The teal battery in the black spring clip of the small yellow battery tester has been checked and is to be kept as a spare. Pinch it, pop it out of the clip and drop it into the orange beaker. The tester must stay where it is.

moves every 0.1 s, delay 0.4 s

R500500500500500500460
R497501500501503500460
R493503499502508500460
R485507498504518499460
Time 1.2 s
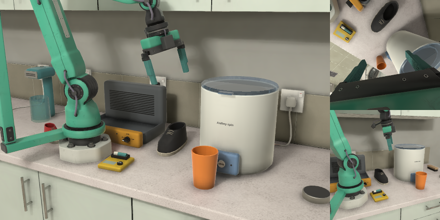C517 R504554524527596495579481558110

R477512496507529499460
R468519495510540498460
R461525494512550498470
R457530493513557502500
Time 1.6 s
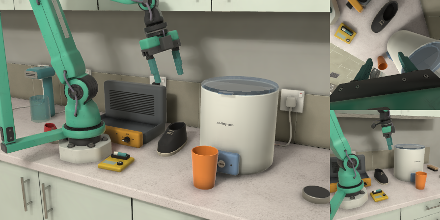C517 R503555524526596495582480553070

R456534493514562509500
R457538493515565516500
R458540493514567522500
R460542493512568526500
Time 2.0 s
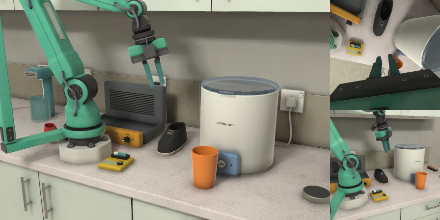C517 R492561522526596494596475509020

R463544494509568530500
R466545495506567532500
R470546497502565533500
R475545498499560531500
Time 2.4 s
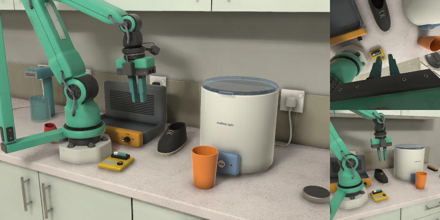C517 R478573520505600498580495440020

R481544499495554528500
R486539499494543523500
R491533500495530517500
R495525500497517511500
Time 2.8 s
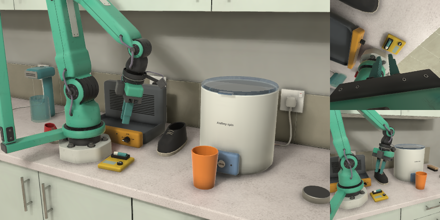C517 R467588518474596514514518403020

R498516500
R499509500
hold
hold
